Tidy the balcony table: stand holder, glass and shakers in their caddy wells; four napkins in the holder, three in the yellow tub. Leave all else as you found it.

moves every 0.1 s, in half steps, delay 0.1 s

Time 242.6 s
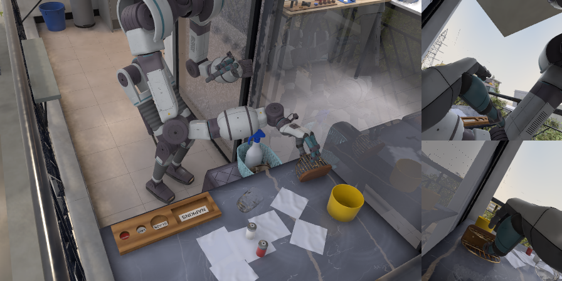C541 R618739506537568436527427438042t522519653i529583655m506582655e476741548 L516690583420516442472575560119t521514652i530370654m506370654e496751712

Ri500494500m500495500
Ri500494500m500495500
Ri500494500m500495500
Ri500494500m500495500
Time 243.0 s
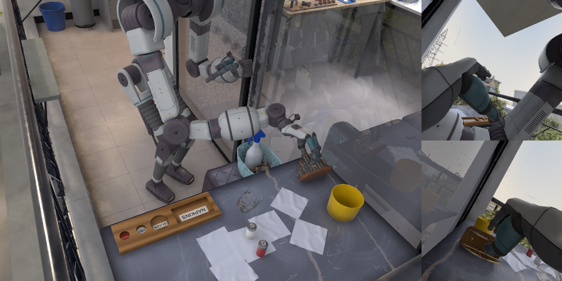C541 R619738504537568436527427438035t522519653i529575655m506576655e477740547 L516690583420516442472575560119t521514652i530370654m506370654e496751712

Ri500494500m500495500
Ri500494500m500495500
Ri500494500m500495500
Rm500495500
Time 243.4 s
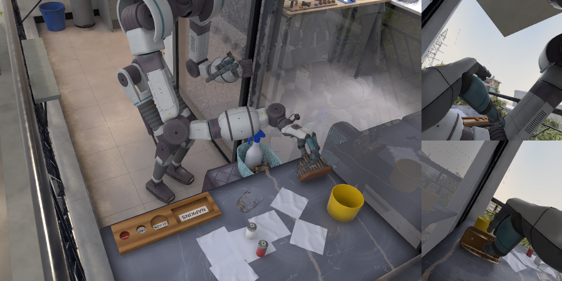C541 R619738505537568436527427438029t522519653i529568655m506569655e477741547 L516690583420516442472575560119t521514652i530370654m506370654e496751712

Rt500510499i500496498m500499499
Rt500518498i500492497m500497498
Rt500507500i501500500m500498500
Rt500504501
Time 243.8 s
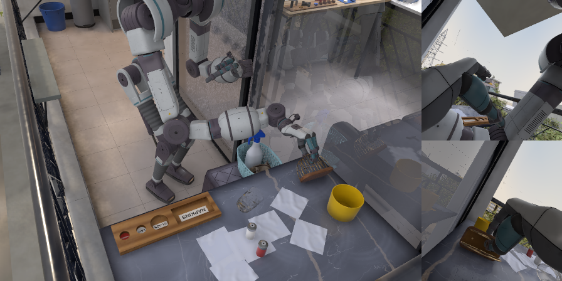C541 R619738505537568436527427438011t522531652i530560653m506565653e477741547 L516690583420516442472575560119t521514652i530370654m506370654e496751712

Rt500503501i500504501
Rt500508500
Rt500508500
Rt500508500
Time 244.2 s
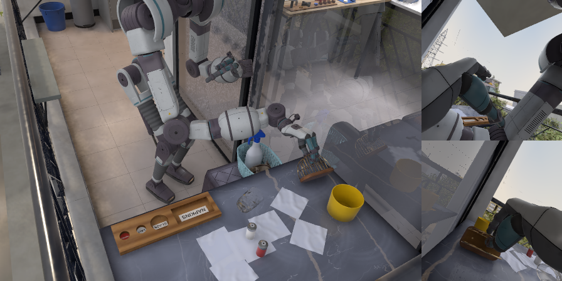C541 R619738505537568436527427438007t522536653i530564654m506564654e477741547 L516690583420516442472575560119t521514652i530370654m506370654e496751712

Rt500506500
Rt500506500
Rt500506499i500498499m500498499
Rt501513496i500492497m500494497
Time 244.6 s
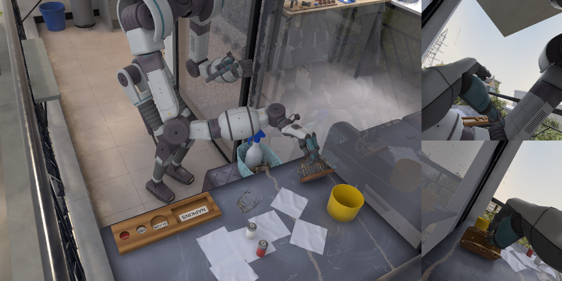C541 R619738505537568436527427438002t522543654i530565654m506565655e477741547 L516690583420516442472575560119t521514652i530370654m506370654e496751712

Rt502521492i499486494m500491495
Rt502521492i499486494
Rt502522492i499486494m501490496
R500500500
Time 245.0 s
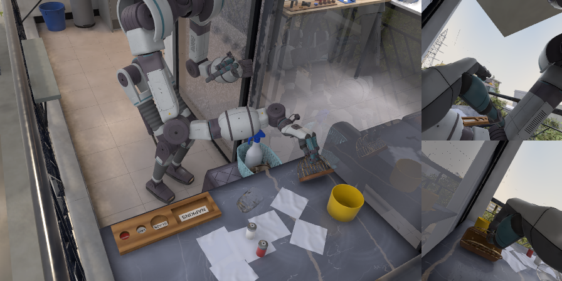C541 R619738504537568436527427438000t522545653i529563654m505564654e477740547 L516690583420516442472575560119t521514652i530370654m506370654e496751712

hold
hold
R500486500
R496470499502500501500e503494491
R477450488504500501500e488492473
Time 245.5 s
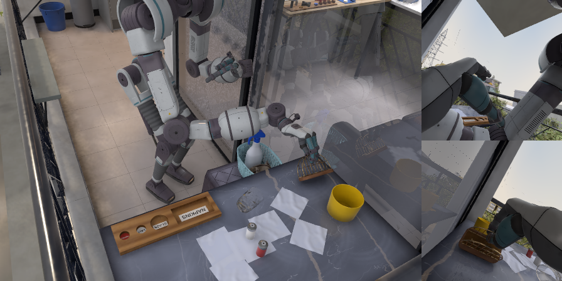C541 R619737504537568436527427438000t522545653i529563654m506562654e477740547 L516690583420516442472575560119t521514652i530370654m506370654e496751712

R451438475508500503500e468488451
R421438459511498504500e441492442
R403446451513498504500e424494445
R392460445515498505500e411498451
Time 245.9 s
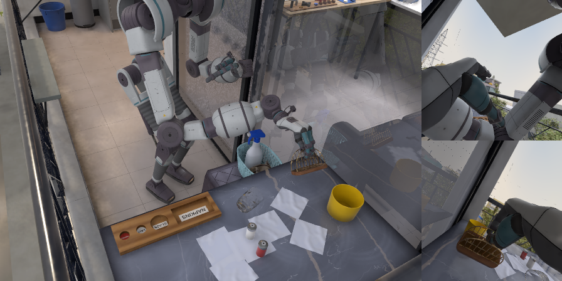C541 R608726499536572441529431434000t522545653i529563654m506562654e471739539 L517690583420516442472575560119t521514652i530370654m506370654e496751712

R391466447513498504500e410494453
R402474453511498506500e417492459
R418480460509498505500e429490466
R441484470508498503500e448490474
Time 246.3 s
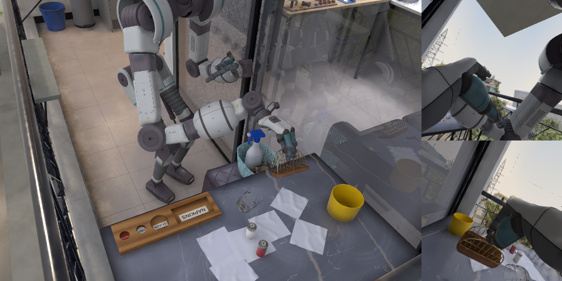C541 R587720490535578448532438429000t522545653i529563654m506562654e454738530 L516690583420516442472575560119t521514652i530370654m506370654e496751712

R457490477506500502500
R477494488504500501500
hold
hold
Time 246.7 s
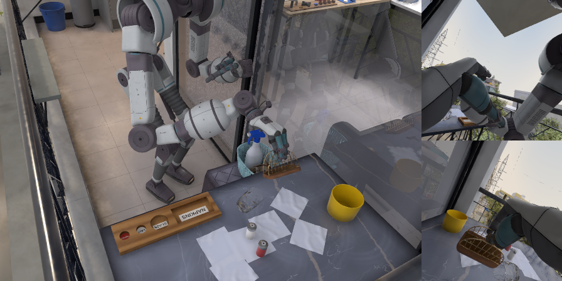C541 R580718486534580451534441427000t522545653i529563654m506562654e445736526 L516690583420516442472575560119t521514652i530370654m506370654e496751712

hold
Re504508512
Re511522537
Re516534558
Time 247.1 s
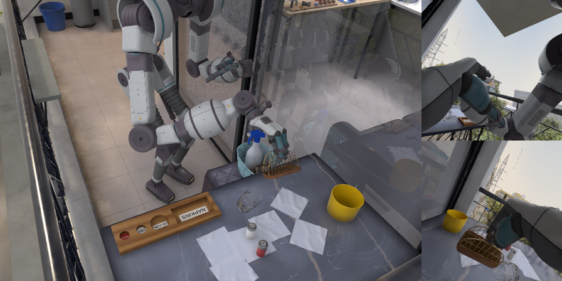C541 R580718486534580451534441427000t522545653i529563654m506562654e445736527 L516690583420516442472575560119t521514652i530370654m506370654e496751712

Re520536568
R500498500e521534568
Re523530569
Re518524554
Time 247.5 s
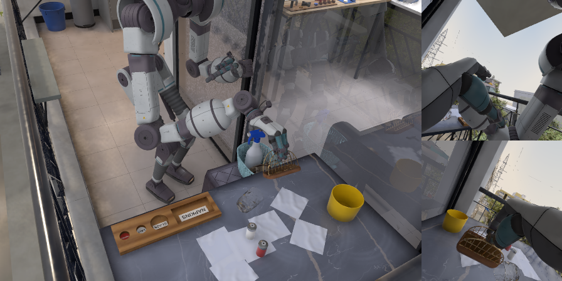C541 R580718486534580451534441427000t522545653i529563654m506562654e449743539 L516690583420516442472575560119t521514652i530370654m506370654e496751712

hold
Rt501521492m501492495
hold
hold
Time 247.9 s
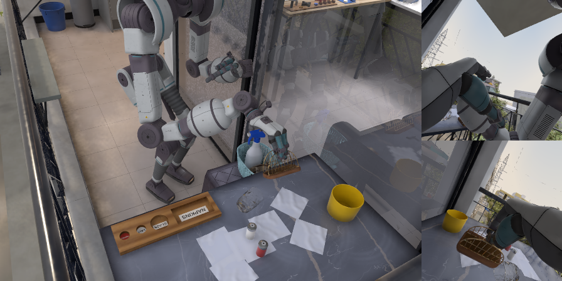C541 R580718486534580451534441427000t522545653i529563654m506562654e451746546 L516690583420516442472575560119t521514652i530370654m506370654e496751712

R485496493
R469494485504500501500
R446490473508500503500
R429488466509498503500
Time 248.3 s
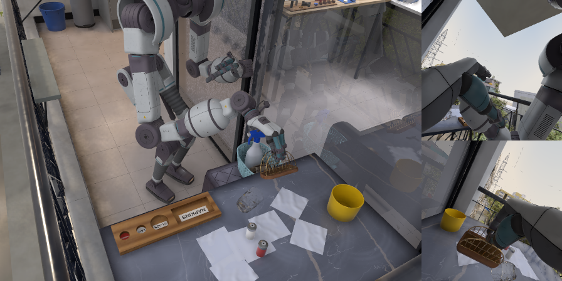C541 R576718484534581452534442426000t522545653i529563654m507562654e449746545 L517690583420516442472575560119t521514652i530370654m506370654e496751712

R410484455509498503500e426484463
R395482448513498504500e414478454
R388482444513498506500e408472454
R386484443515496507500e406470458
